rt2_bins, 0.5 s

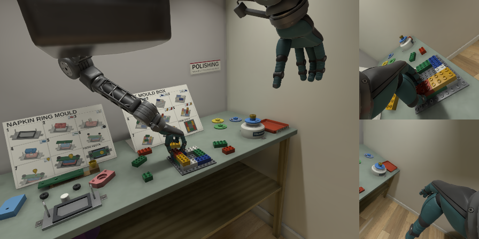R 389 -113 354, 0 0 -100, 100 0 0, 96, tips 15 -12 123, 21 106 124, 4 106 125, -13 107 122. L 257 278 43, 1 -1 -100, -100 4 -1, 25, tips 15 -24 124, 24 -64 125, 6 -64 124, -10 -42 56. Base. Camera -63 -375 430, 45 84 -32, 86 -50 -9

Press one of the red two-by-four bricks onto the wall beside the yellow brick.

0 128 128 128 128 128 128 0 128 128 128 128 128 128 128 128 128 128 128 128 131 126 137 128 128 128 176 125 156 137 130 112 133 129 114 133 128 128 128 128 128 128
